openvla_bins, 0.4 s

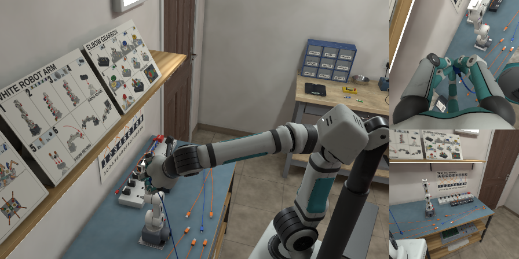R -144 157 1084, -51 30 81, 44 90 -6, 16, tips 0 -14 144, 11 -4 143, 13 11 145, -13 11 145, -10 -3 143. Base. Camera 1289, 5 -85 -53

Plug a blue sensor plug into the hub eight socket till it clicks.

128 128 128 128 128 128 2 128 128 128 128 128 128 128 128 128 128 128 128 128 128 128 128 128 128
